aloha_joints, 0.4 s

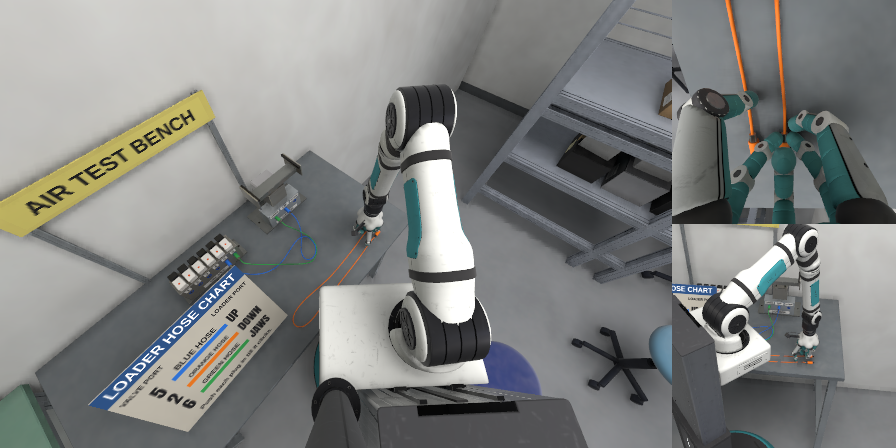R joints -5 56 113 1 11 10, 493 36 859, 0 0 -100, 99 -10 0, 44, tips 0 -59 146, 21 -7 147, 7 8 149, 12 -17 93, -8 -3 148. Torso joints 869. Base. Camera 9 185 1797, 48 -2 -88, -4 -100 0
[-0.080, 0.979, 1.965, 0.012, 0.196, 0.171, 0.28, 0.000, -0.059, 0.146, 0.021, -0.007, 0.147, 0.007, 0.008, 0.149, 0.012, -0.017, 0.093, -0.008, -0.003, 0.148, 0.869, 0.000, 0.000, 0.000]

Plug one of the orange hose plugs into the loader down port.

[-0.080, 0.924, 1.996, 0.011, 0.220, 0.172, 0.19, 0.000, -0.060, 0.146, 0.021, -0.007, 0.146, -0.002, -0.001, 0.142, 0.012, -0.017, 0.094, 0.001, 0.004, 0.141, 0.869, 0.000, 0.000, 0.000]
